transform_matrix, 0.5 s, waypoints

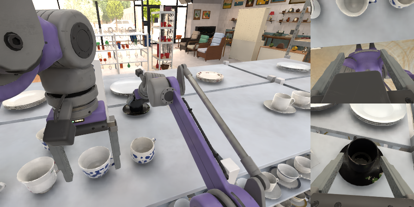R 710 -163 1274, 76 11 -64, 14 -99 0, 80. L 286 18 1361, 0 0 -100, 0 -100 0, 80. Camera 44 -29 1623, 83 -28 -48, -32 -95 0
right matrix: 0.636 0.140 0.759 0.710 0.092 -0.990 0.106 -0.163 0.766 0.002 -0.642 1.274; gripper: 0.080
left matrix: 1.000 0.000 -0.001 0.286 0.000 -1.000 -0.001 0.018 -0.001 0.001 -1.000 1.361; gripper: 0.080

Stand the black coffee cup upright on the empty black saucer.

right matrix: 0.637 0.142 0.757 0.641 0.094 -0.990 0.106 -0.173 0.765 0.004 -0.644 1.314
left matrix: 1.000 0.000 0.000 0.286 0.000 -1.000 0.000 0.019 0.000 0.000 -1.000 1.361
